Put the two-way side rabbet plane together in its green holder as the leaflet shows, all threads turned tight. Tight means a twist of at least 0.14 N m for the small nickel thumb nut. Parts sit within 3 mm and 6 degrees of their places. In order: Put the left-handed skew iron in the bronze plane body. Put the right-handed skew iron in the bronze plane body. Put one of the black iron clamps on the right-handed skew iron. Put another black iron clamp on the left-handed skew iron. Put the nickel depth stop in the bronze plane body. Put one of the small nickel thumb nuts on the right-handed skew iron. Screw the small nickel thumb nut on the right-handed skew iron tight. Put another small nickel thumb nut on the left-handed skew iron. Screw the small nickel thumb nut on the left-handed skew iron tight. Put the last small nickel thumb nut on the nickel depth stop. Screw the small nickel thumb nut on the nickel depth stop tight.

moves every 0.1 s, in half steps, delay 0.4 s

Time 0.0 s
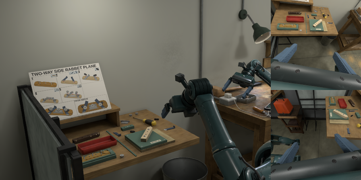C515 R627608626433557453435485574110e715625627 L537587505481564574597502523110e567606415

hold
R500498500 L500498500
R500490500e500490500 L500490500e500490500
R500478500e500478500 L500478500e500478500
R500466500e500466500 L500466500e500468500
R500458500e498460500 L500458500e502458500
R500450500e496456501 L500450500e504448501
R500454500e496458501 L500454500e502454500
R500458500e498460500 L500458500e500458500
R500458500e500458500 L500458500e500458500
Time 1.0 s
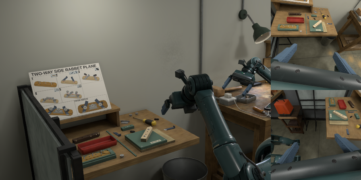C515 R627604626433557453435485574110e715621627 L537583505481564574597502523110e567601415

R500462500e502460500 L500462500e498462500
R500458500e500458500 L500458500e500458500
R500458500e502456500 L500458500e500458500
R500458500e500458500 L500458500e500458500
R500458500e500458500 L500458500e500458500
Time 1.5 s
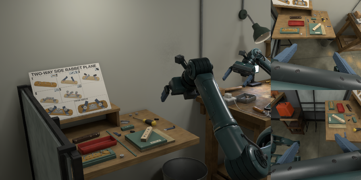C515 R627591626433557453435485574110e714609627 L537570505481564574597502523110e568589415

R500456500e500458500 L500456500e500456500
R500456500e500456500 L500458500e500458500
R500460500e502458500 L500460500e498462500
R500458500e500458500 L500458500e500460500
R500464500e500462500 L500462500e500462500
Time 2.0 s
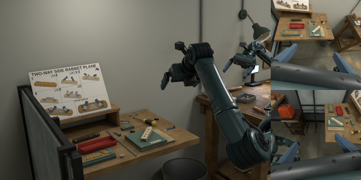C515 R627580626433557453435485574110e714598627 L537559505481564574597502523110e568577415

R500462500e500462500 L500462500e500460500
R500462500e502460500 L500462500e500462500
R500462500e500462500 L500462500e500464500
R500464500e500464500 L500464500e500464500
R500466500e500466500 L500466500e498466498
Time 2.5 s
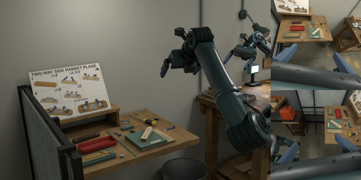C515 R627569626433557453435485574110e714587627 L537548505481564574597502523110e568566416

R500472500e506464499 L500470500e496472499
R500480500e506474499 L500480500e496482499
hold
R500498500
hold
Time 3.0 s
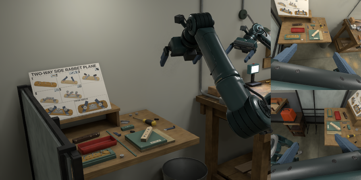C515 R627559626433557453435485574110e714577627 L537538505481564574597502523110e568556415

hold
hold
hold
B505501497
B514502492
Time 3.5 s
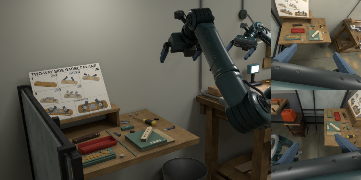C515 R627557626433557453435485574110e715574627 L537536505481564574597502523110e567554415

B525503486
B535504481
B544505476
B552506471
B559506467
B564507464
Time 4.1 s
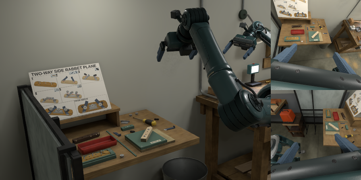C515 R626556630432557454437485576110e714574629 L533535511482564575598502521110e561554421

B566507463
B568507462
B567507463
B565507464
B560506466
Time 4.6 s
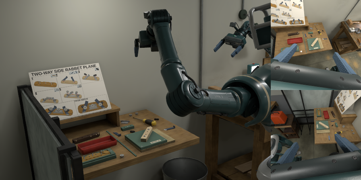C515 R618556653427557462445485582110e705574642 L513536545491564576599502510110e531554452

B554505469
B548505473
B539505478
B530504483
B520503489
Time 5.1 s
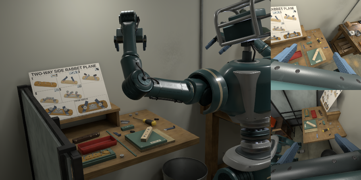C515 R612557682423557472457485589110e697574658 L493536589501565576600502497110e498554494

B509501495
hold
hold
hold
hold
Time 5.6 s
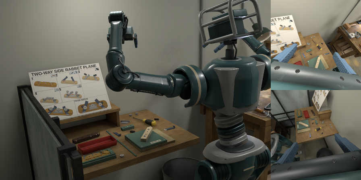C515 R611557698421557478464485592110e694574668 L485536615507565576599502489110e483554520

hold
hold
hold
hold
L496504501500498498500
